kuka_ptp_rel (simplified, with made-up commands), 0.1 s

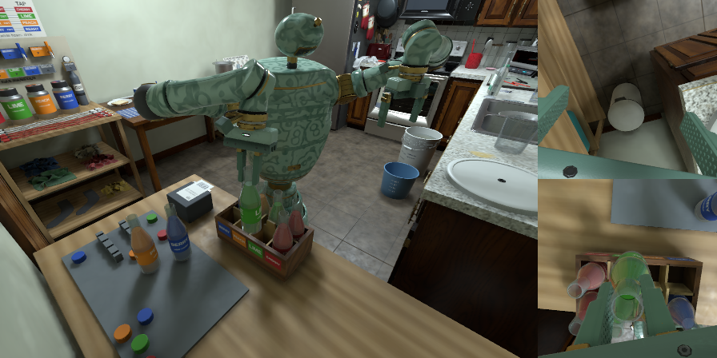R joints 119 52 -89 105 -133 130 47, 497 -286 292, 15 -14 -98, -67 -74 0, 26. L joints 135 44 -97 106 163 -124 106, 427 199 349, 0 0 -100, 0 100 0, 110. Torso joints 295. Base. Camera 979 -406 615, -79 28 -55, 33 94 0

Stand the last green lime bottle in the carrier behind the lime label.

R: PTP_REL {A1 -0.50, A2 -0.83, A3 0.34, A4 0.40, A5 0.01, A6 -0.08, A7 1.32}
R: GRIP(0.4)
